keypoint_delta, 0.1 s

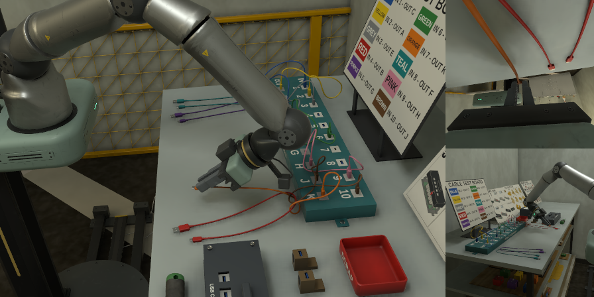R -71 600 777, -76 63 15, -18 1 -98, 10. Camera 656, -3 55 83, 100 5 0

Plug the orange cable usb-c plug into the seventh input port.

R520445516524526490527526499
